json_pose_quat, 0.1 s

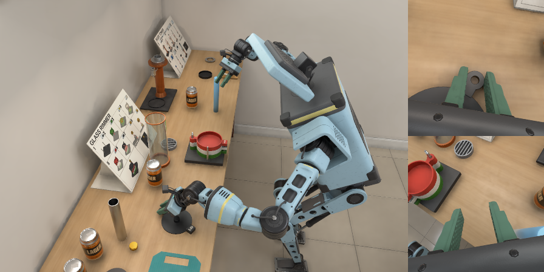R 506 -245 246, 48 44 -76, 67 -74 0, 38. L 663 414 17, 69 -10 -71, -14 -99 0, 24. Base. Camera 352 1287 1146, 12 -77 -63, -99 -15 0
{"right": {"position": [0.506, -0.245, 0.246], "rotation": [0.126, -0.874, -0.339, -0.324], "gripper": 0.038}, "left": {"position": [0.663, 0.414, 0.017], "rotation": [0.027, 0.924, -0.062, 0.377], "gripper": 0.024}, "base": [0.000, 0.000, 0.000]}

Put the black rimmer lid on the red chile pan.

{"left": {"position": [0.661, 0.408, 0.033], "rotation": [0.026, 0.924, -0.060, 0.377], "gripper": 0.000}}
